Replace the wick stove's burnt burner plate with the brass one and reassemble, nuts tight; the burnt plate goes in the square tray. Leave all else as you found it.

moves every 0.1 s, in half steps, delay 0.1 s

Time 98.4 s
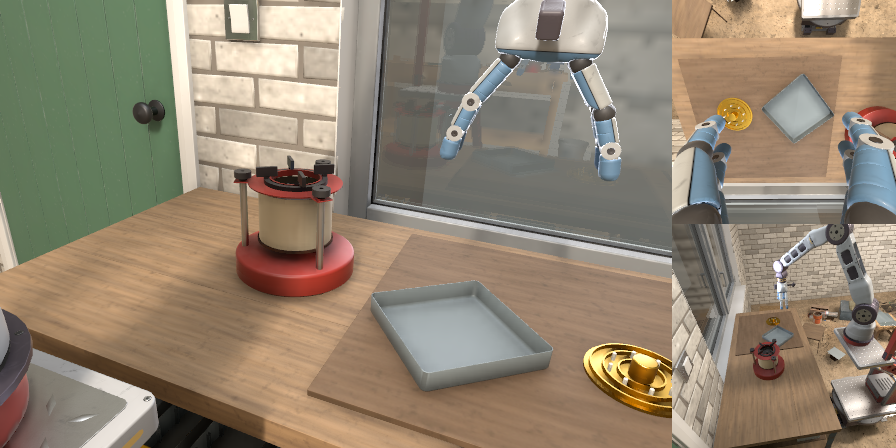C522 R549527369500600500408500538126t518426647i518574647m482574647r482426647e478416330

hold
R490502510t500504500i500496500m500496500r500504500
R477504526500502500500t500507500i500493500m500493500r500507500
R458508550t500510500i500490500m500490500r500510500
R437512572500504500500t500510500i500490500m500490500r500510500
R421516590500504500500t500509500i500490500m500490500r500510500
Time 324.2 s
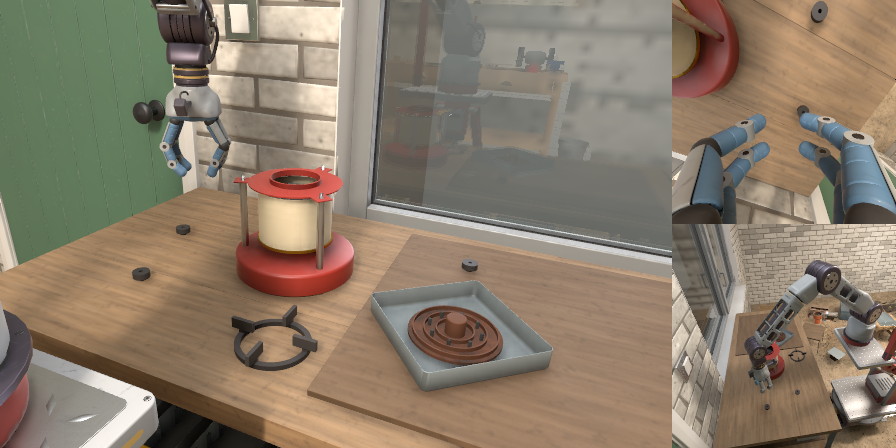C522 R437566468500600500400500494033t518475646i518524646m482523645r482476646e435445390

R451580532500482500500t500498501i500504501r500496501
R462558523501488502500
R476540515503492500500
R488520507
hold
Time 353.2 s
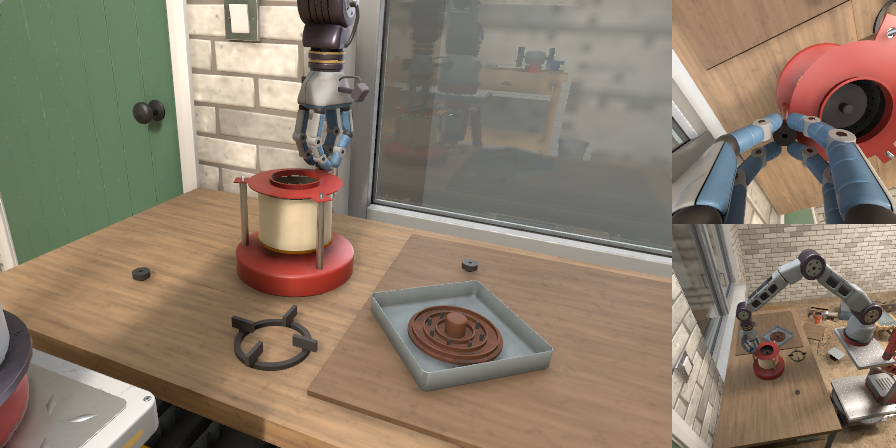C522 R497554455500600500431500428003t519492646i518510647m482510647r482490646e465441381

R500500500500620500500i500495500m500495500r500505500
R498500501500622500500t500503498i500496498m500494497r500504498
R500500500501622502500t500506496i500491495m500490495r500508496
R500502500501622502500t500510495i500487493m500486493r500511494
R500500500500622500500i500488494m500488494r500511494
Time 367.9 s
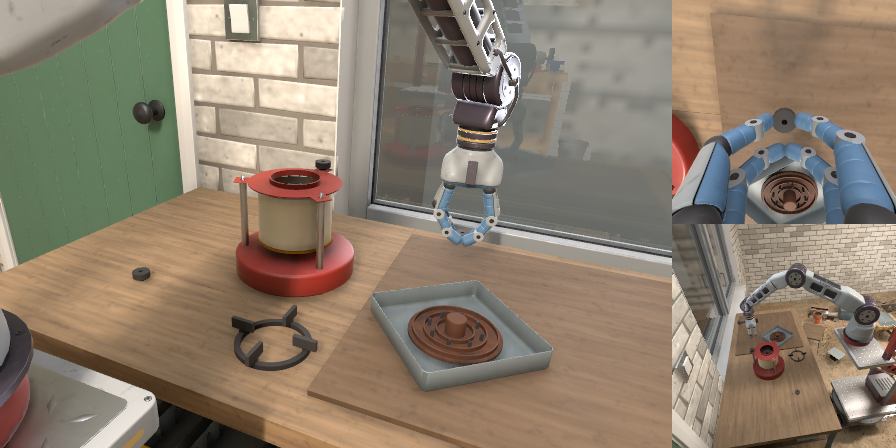C522 R554576432500600500596500473021t519482647i518520647m482507643r482494643e499465375

R416416498500474500500
R413414498498472501500
R413416498498472501500
R412428499498472501500
R408442498498472501500
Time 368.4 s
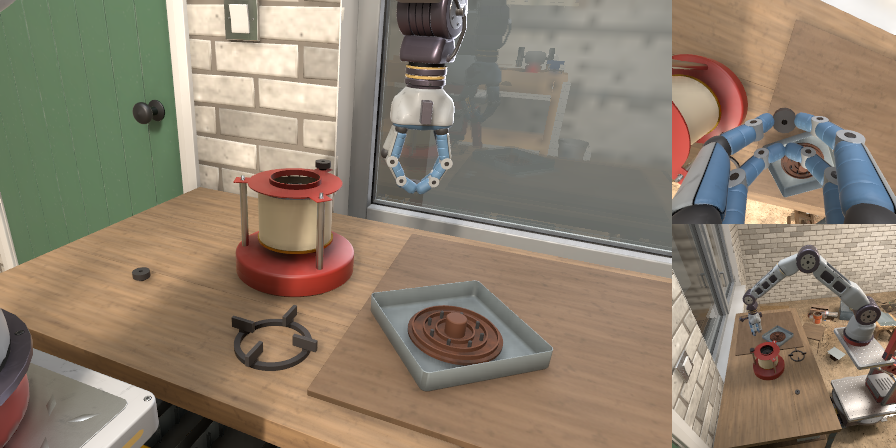C522 R531554432501600500600499498021t519482647i518519647m482507643r482494643e484441370

R398466498498468501500
R385482498500464503500
R379492497501462502500
R379492497500462500500
R378492499498462501500
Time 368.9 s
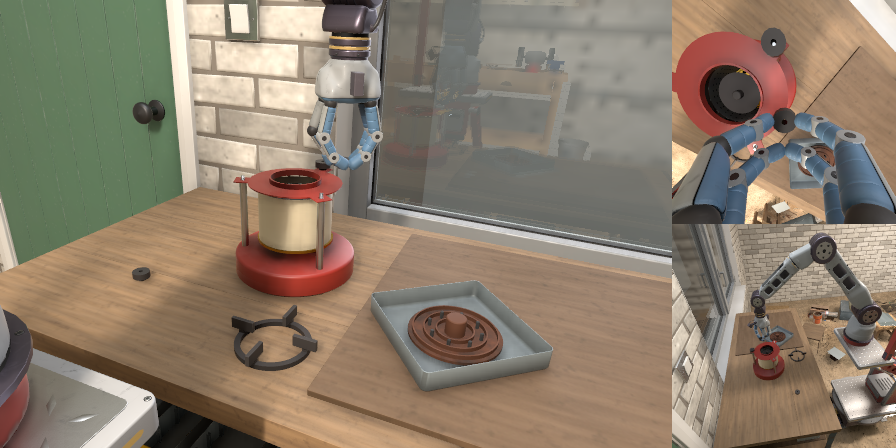C522 R502547431500600501596499529021t519482647i518519647m482507643r482494643e467428365

R379492500498462501500
R388492498500464500500
R402494497501470502500
R426496498500478503500
R452496498498484501500
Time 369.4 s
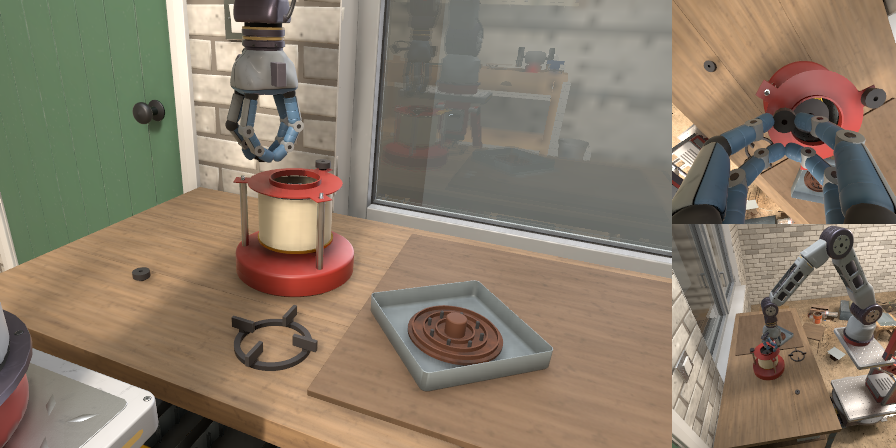C522 R473545431500600500582499557021t519482647i518519647m482507643r482494643e451421363

R477498500
hold
hold
R502498499501500502500
hold
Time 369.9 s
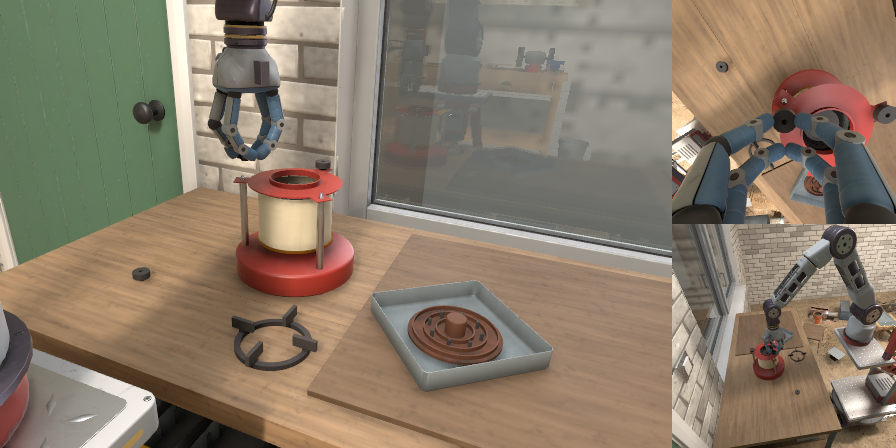C522 R469545431500600500579500561021t519482647i518519647m482507643r482494643e448420362

R500500500
hold
hold
hold
R497512505
R492526509500498500500
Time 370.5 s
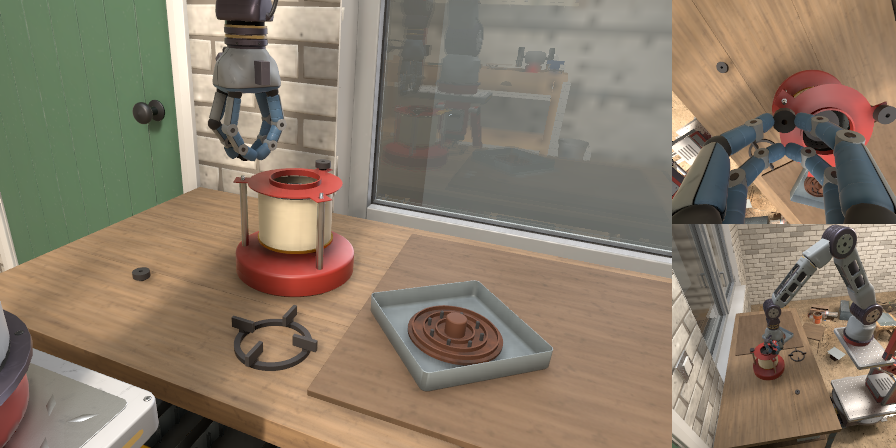C522 R469545431500600500579500562021t519482647i518519647m482507643r482494643e449420362

R492532512
R493528508
R497524505
R498518501500506500500
R493510498500540500500
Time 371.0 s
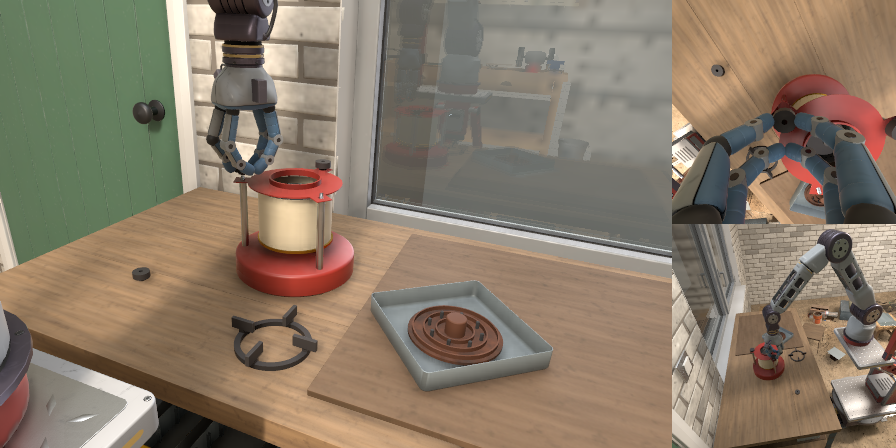C522 R467552433500600500578500562021t519482647i518519647m482507643r482494643e449423367

R488502494500578500500
R485502497500598500500
R484502500500600500500
R484500503500600500500
R485500504500602500500
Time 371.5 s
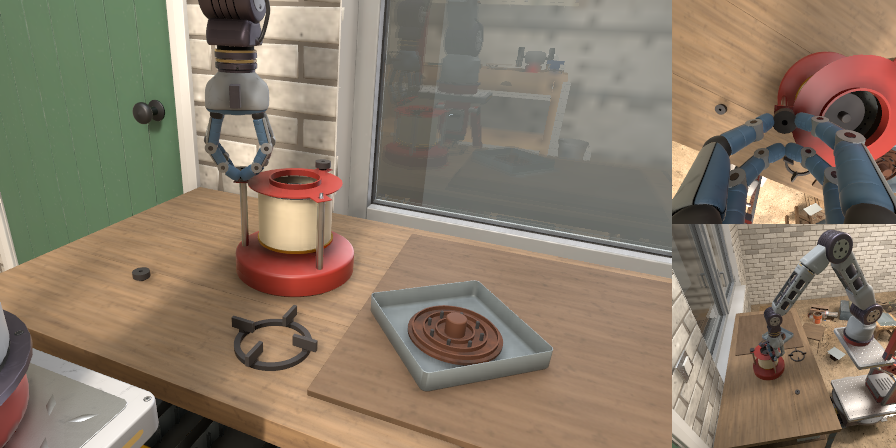C522 R464553432500600500600500502021t519482647i518520647m482507643r482494643e448423367

R486502509501602502500
R488502510501602502500
R489500512498600501500
R491502515498600501500
R494502515500602500500
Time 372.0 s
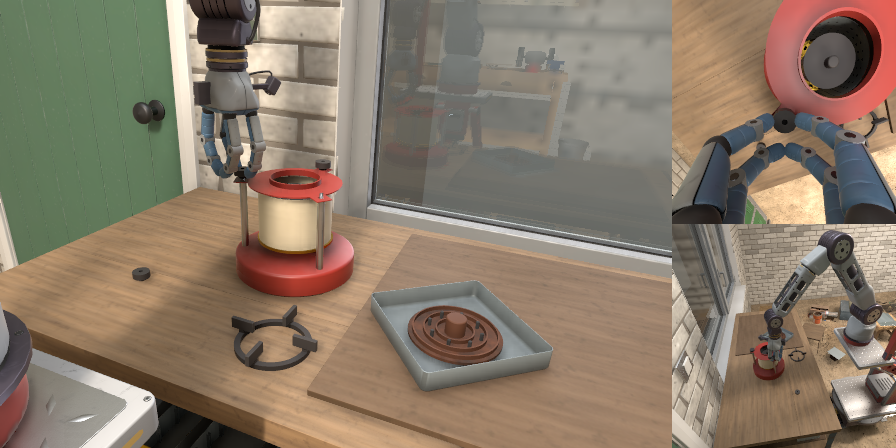C522 R461553434500600500561500421021t519482647i518520647m482507643r482494643e446424368

R497500515500594500500
R498502510501560502500
hold
R500500500500504500500
hold
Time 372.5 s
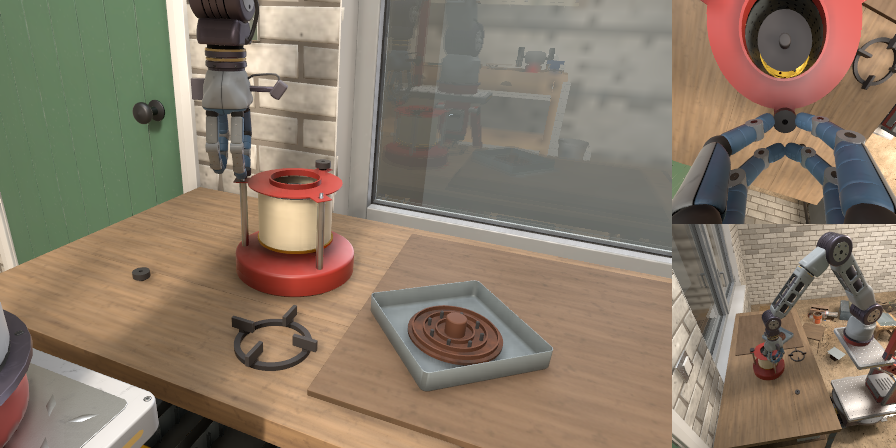C522 R460553437500600500502500400021t519483647i518520647m482507643r482494643e446425370

hold
R500502500t500508497i500488496m500498499r500502499
Rt500503499i500496499m500499500r500501500
Rt500499500i500501500m500501500r500499500
hold
Rt500499500i500501500m500501500r500499500
Rt500499500m500501500r500499500
Rt500497500i500503500m500503500r500497500
Rt500493499i500506499m500510501r500489501
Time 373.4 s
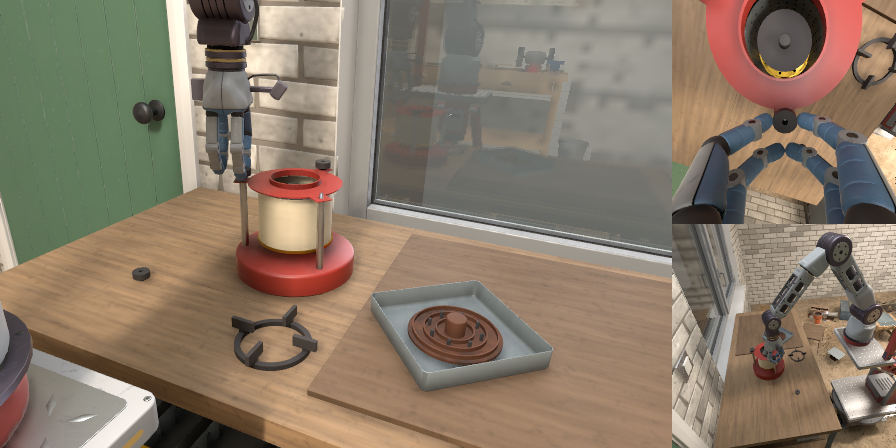C522 R460553437500600500502500400026t519480647i518522647m482509643r482493643e446425370

Rm500513502r500486502
Rt500497500i500502500m500512503r500487503
Ri500499500m500508502r500491502
Rm500505501
R500500500500492500500r500497501
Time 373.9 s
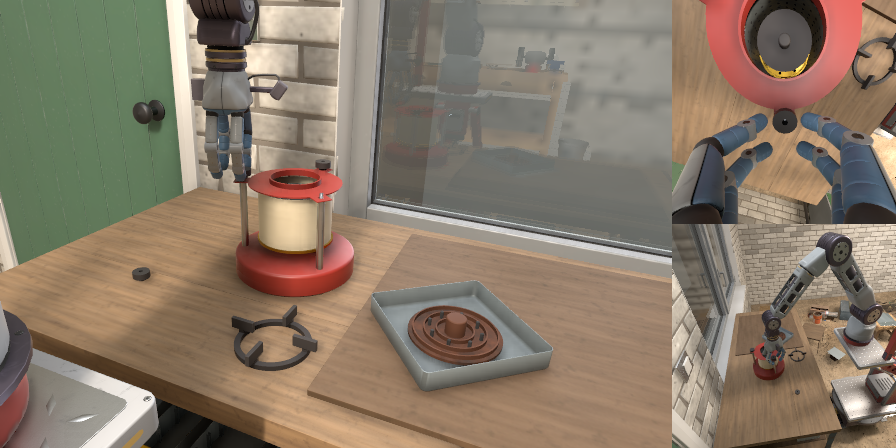C522 R460554437500600500502500400036t519475647i518526647m482523646r482477646e446425370

R505500493500450500500
R511500486500406500500
R516500487500384500500
R515498496500378500500
R514500501500378500500
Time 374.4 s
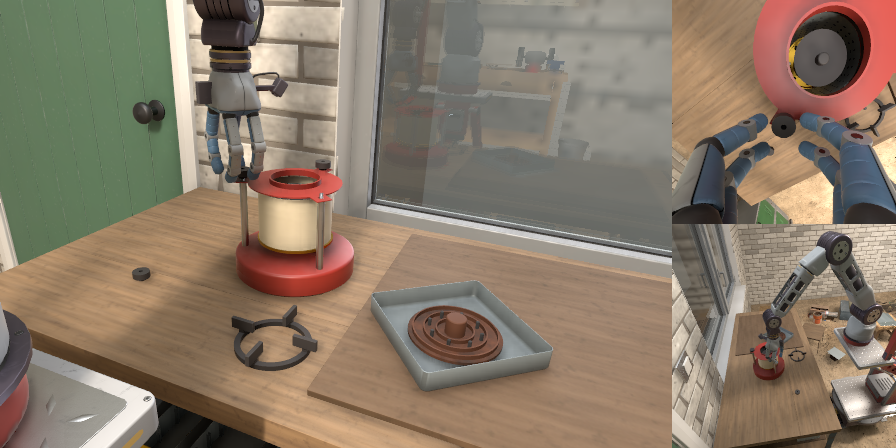C522 R463554435500600500564500423035t519475647i518526647m482525646r482475647e447424369

R512500506502378499500t500502500i500498500m500499500r500502500
R508500509502378499500t500506500i500494500m500496500r500505500
R502500509500378500500r500505500
R501500504499378498500t500506500i500494500m500496501r500505500
R501500502500380500500t500504500i500494500m500496501r500505500
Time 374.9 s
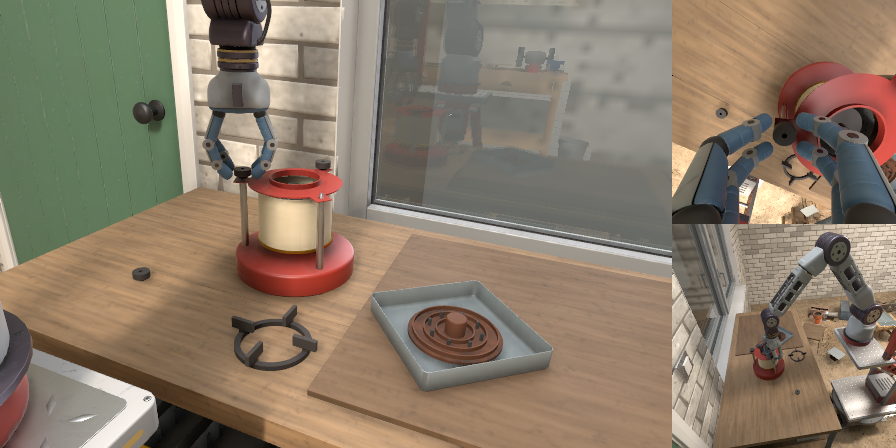C522 R465554436500600500597500524025t519480647i518521647m482522646r482479647e448425370

R500500500500380500500m500495500
R500500500500378500500t500503499i500496499m500496499r500503499
R500500500500378500500t500501500i500499500r500501500
R500500500500378500500r500501500
R500500500500378500500m500499500
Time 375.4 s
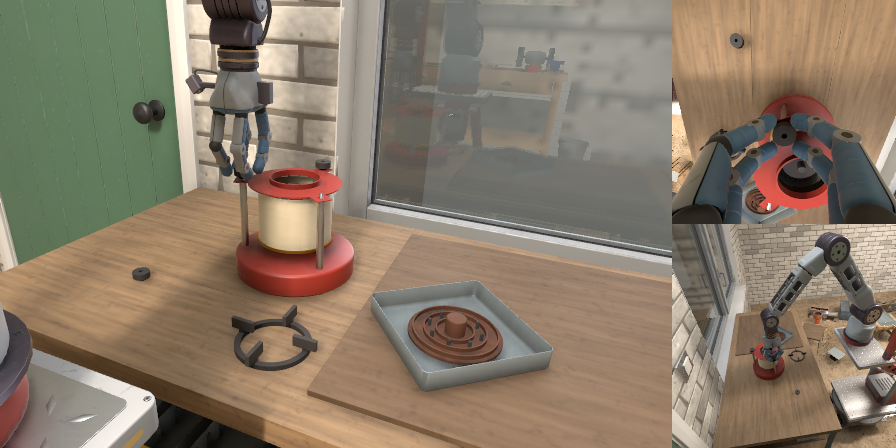C522 R465553436500600500521500598015t519484646i518516647m482517646r482484646e448425370

R500500500502378499500
R500500500502380499500
R500500500500380500500
R500500500499378498500
R500500500499378498500
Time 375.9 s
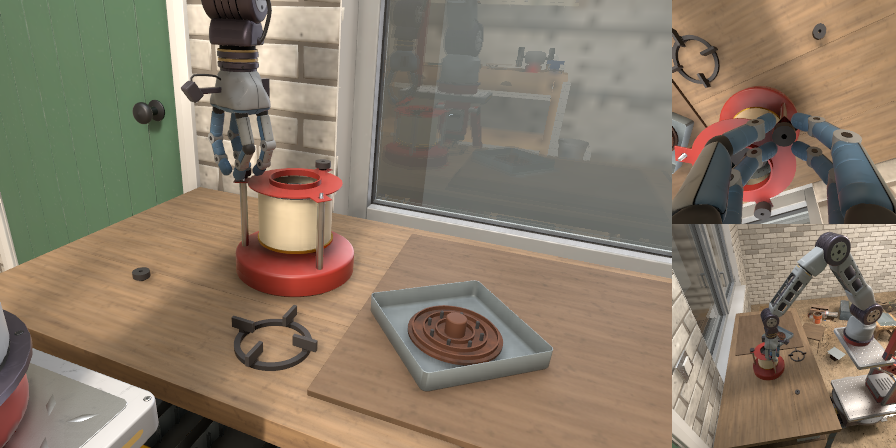C522 R465553436500600500422500562016t519484647i518516647m482516646r482484647e448425370

R500500500500378500500
R500500500500378500500t500502500i500498500m500499500r500502500
R500500500500378500500t500505500i500494500m500496500r500505500
R500500500500378500500t500506500
R500500500500380500500t500506500i500494500m500496500r500505500
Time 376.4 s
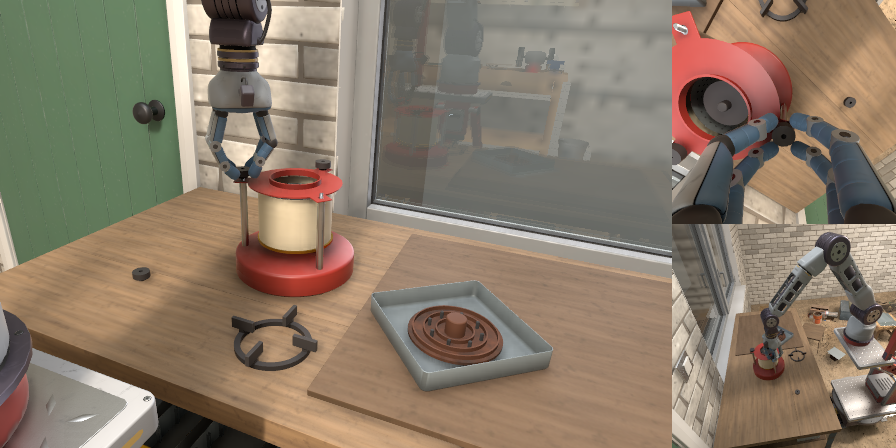C522 R465553436500600500410500456010t519487647i518513647m482514646r482487647e448425370

R500500500502396499500t500506500i500494500m500496501r500505500
R500500500502478499500t500505500i500494500m500496500r500505500
R500500500500566500500t499504500i500499499m500495500r500501500
R498500501500612500500t499502499i500497498m500497499r500502499
R500500500500622500500t500505497i500492496m500493497r500506497
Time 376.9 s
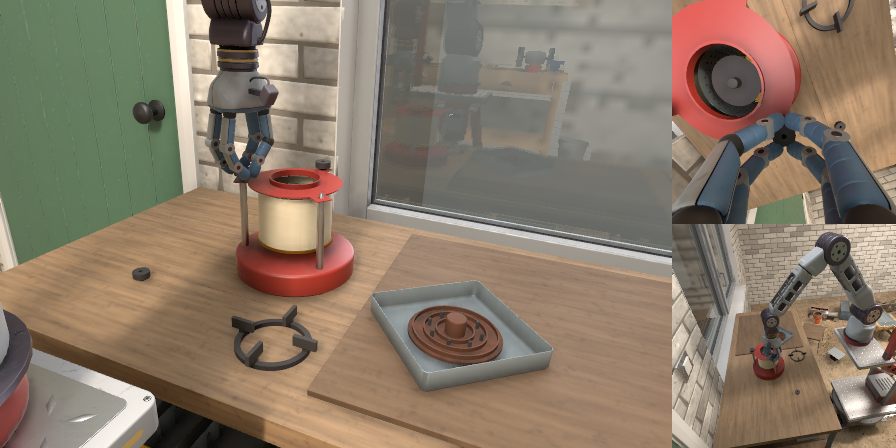C522 R465553436500600500420500440000t519494647i518508647m482509647r482491647e448425370

R500500500500624500500t500509496i500486495m500488495r500512495
R500500500500624503500t500511495i500484493m500487494r500514494
R500500500501622502500r500512495
R500500500500622500500
R500500500500622500500r500511495
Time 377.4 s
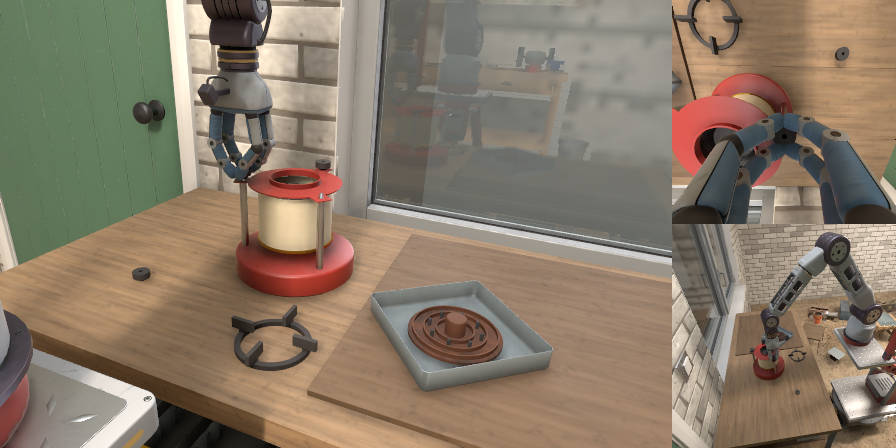C522 R465553436500600500411500546000t519494647i518506646m482507646r482495646e448425370

R500500500498622501500
R500500500501622502500
R500500500500624500500
R500500500500624500500
R500500500500622500500
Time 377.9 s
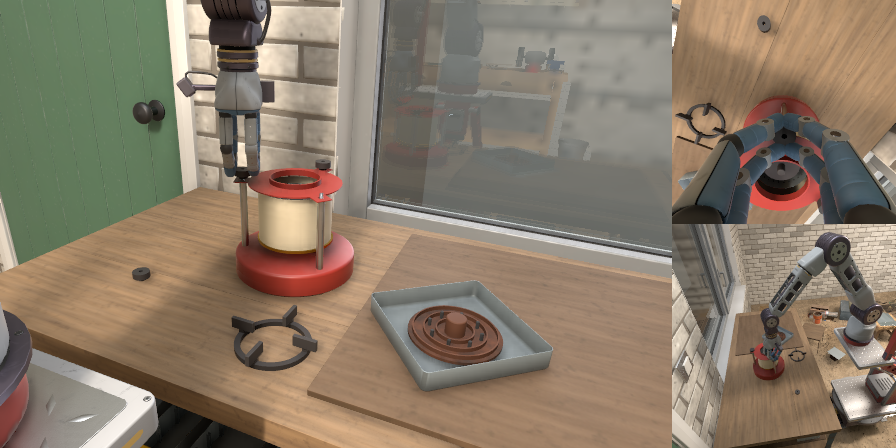C522 R465554436500600500503500600000t519494647i518506646m482507646r482495646e448425370

R500500500501622502500
R500500500501622502500
R500500500500622500500
R500500500500622500500
R500500500500624500500
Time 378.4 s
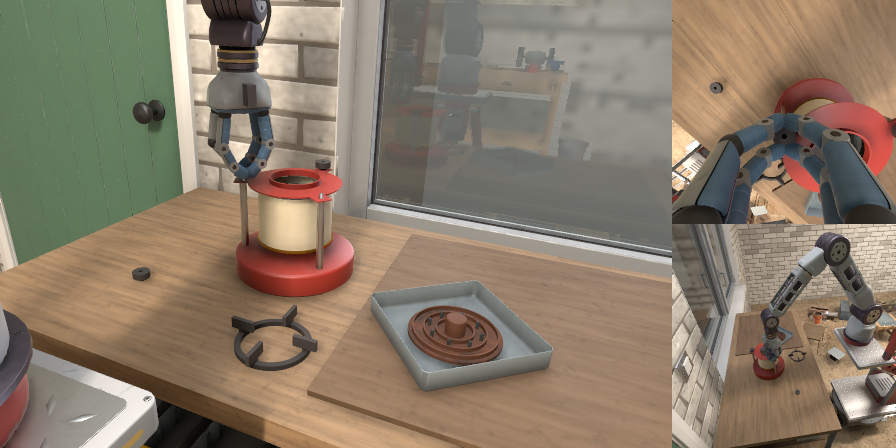C522 R465554436500600500591500541000t519494647i518506646m482507646r482495645e448425370

R500500500500624500500
R500500500500622500500
R500500500501622502500
R500500500501622502500
R500500500500622500500t500507496i500490495m500492496r500508496
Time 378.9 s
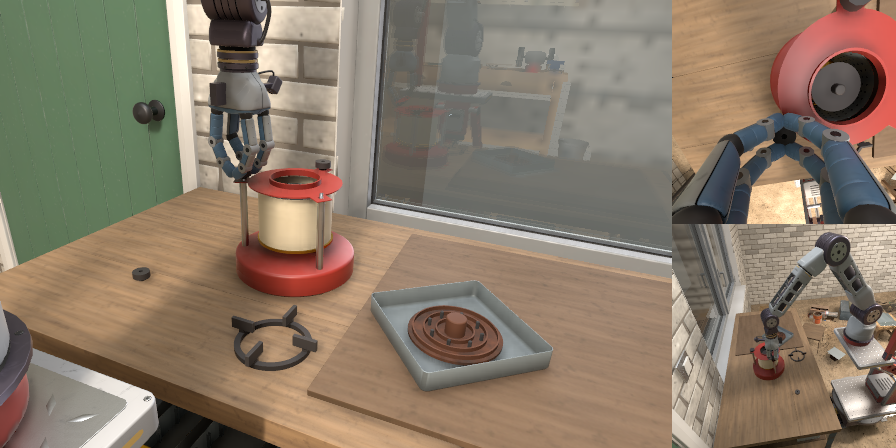C522 R465554437500600500576500435000t519494647i518506646m482507646r482495646e448425370

R500500500498622501500t500502499i500497499m500498500r500502500
R500500500498606501500t500498500i500502500m500503501r500497501
R500500500500524500500t499495500i500506500m500506501r500493501
R500500500502434499500t499492500i500509500m500509500r500489500
R500500500500388500500t500492500i500511500m500510500r500487500
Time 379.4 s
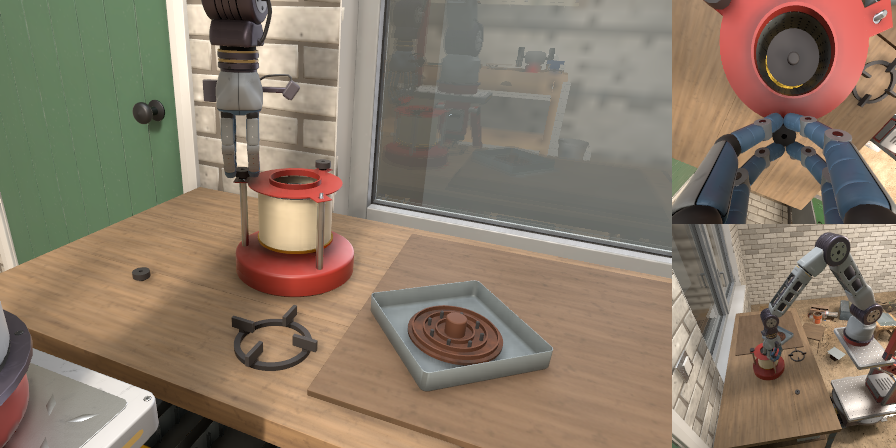C522 R465554437500600500522500403002t519491647i518509646m482511647r482491646e448425370

R500500500499378498500i500508500m500506500r500491500
R500500500500378500500i500503500m500501500r500498501
R500500500500378500500
R500500500500378500500i500499500r500502500
R500500500500376500500
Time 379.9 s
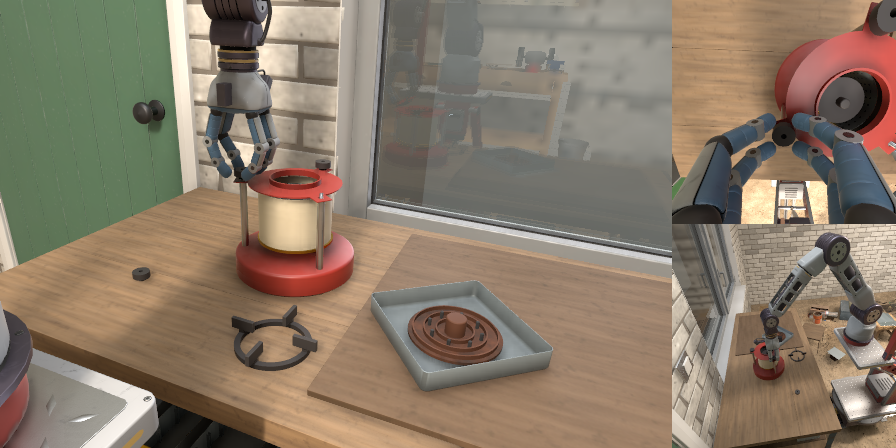C522 R465554437500600500597500477017t519484647i518517646m482517647r482483647e448425370

R500500500500376500500
R500500500502378499500
R500500500500378500500
R500500500500378500500
R500502500500378500500
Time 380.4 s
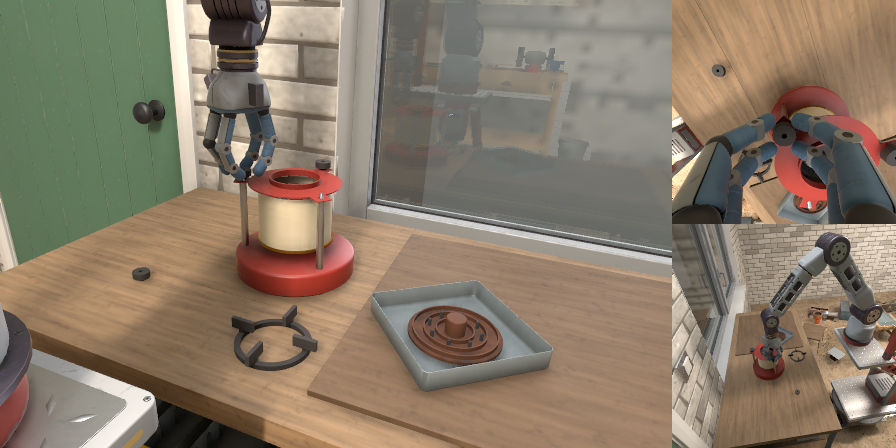C522 R465554437500600500563500578016t519484647i518516646m482516647r482484646e448425370

R500500500500378500500
R500500500500378500500
R500500500500378500500
R500500500500378500500
R500500500500378500500
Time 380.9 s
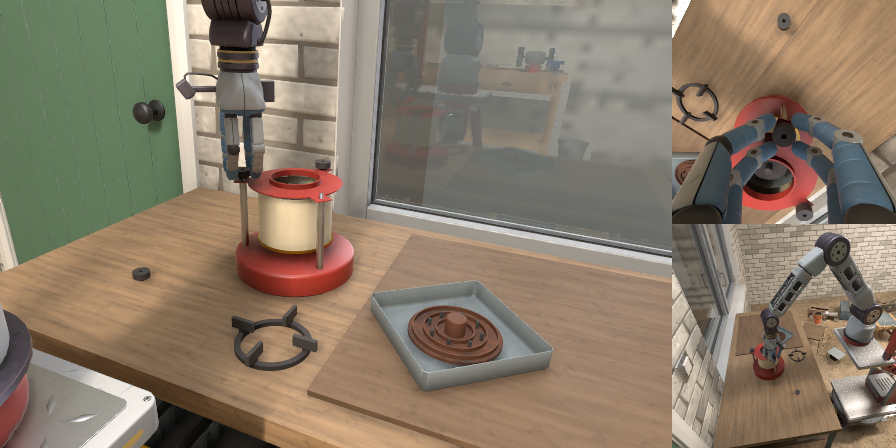C522 R465554437500600500457500590016t519484647i518516646m482516647r482484646e448425370

R500500500502378499500
R500500500502378499500
R500500500499376498500
R500500500499376498500t500502500i500499500m500498500r500501500
R500500500500378500500t500506500i500495500m500495500r500505500
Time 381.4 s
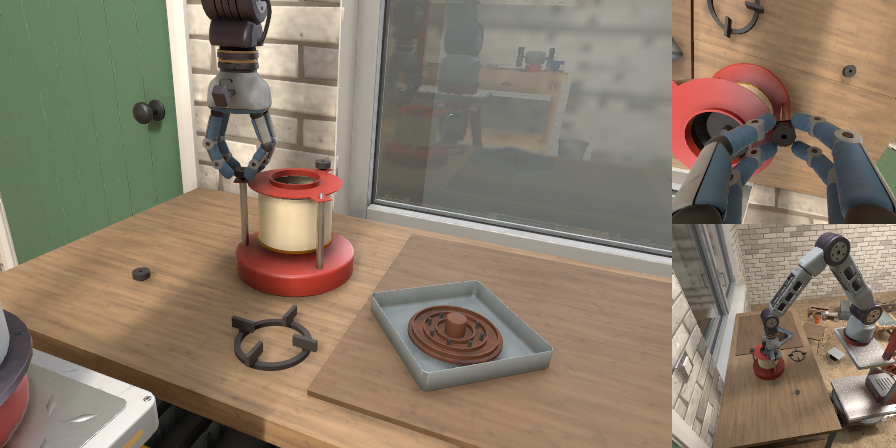C522 R465554437500600500400500500016t519484647i518516646m482516647r482484646e448425370

R500500500500378500500
R500500500500378500500t500506500i500495500m500495500r500505500
R500500500502386499500t500506500i500495500m500495500r500505500
R500500500502428499500t500506500i500495500m500495500r500505500
R500500500500472500500i500495500m500495500r500505500
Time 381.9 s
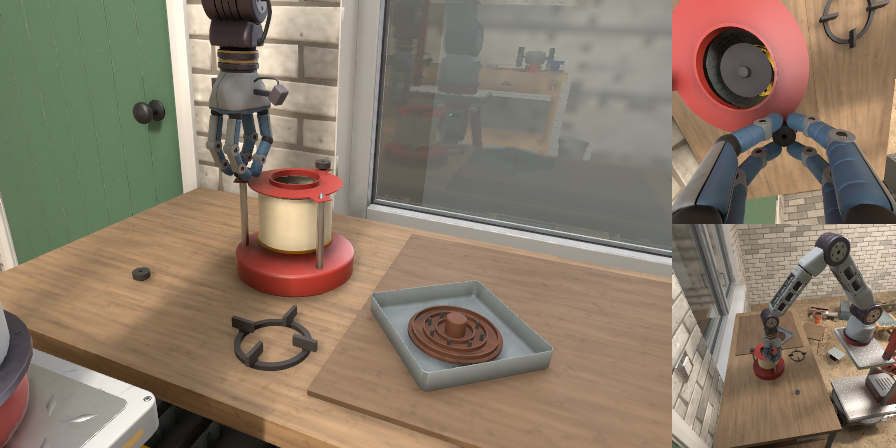C522 R465554437500600500451500413001t519493647i518510647m482510647r482490647e448425370

Ri500495500m500495500r500505500
Rt500504498i500496498m500496498r500504498
R500500500500510500500t500508497i500490496m500490496r500509496
R500500500500550500500t499509496i500489495m500489495r500510495
R500500500500594500500
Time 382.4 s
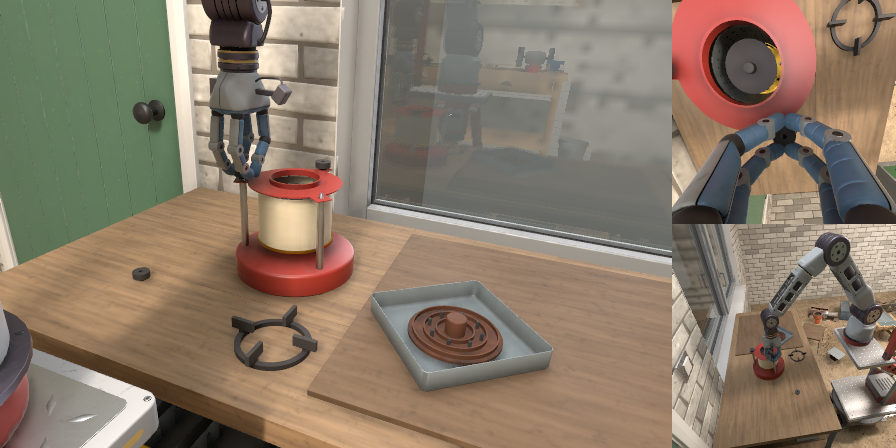C522 R465554437500600500449500414000t519495647i518507647m482506646r482494646e448425370

R500500500500618500500m500492496
R500500500500622500500m500492496r500508497
R500500500500622500500t500509495i500488494m500490495r500509496
R500498500500624500500t500509496i500488495m500489495r500510496
R500498500501624502500i500488494m500489494r500510495
